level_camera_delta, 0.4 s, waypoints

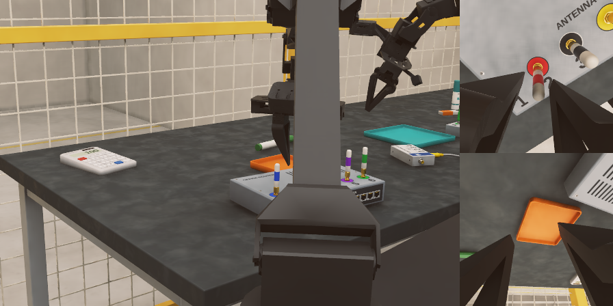R 282 216 1200, -42 89 18, -31 5 -95, 36. L 115 277 989, 0 100 0, 95 0 -32, 21. Camera 376, 0 26 97, 100 -2 0

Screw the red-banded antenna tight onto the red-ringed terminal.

R500500500500500500499 L500513499500500500500
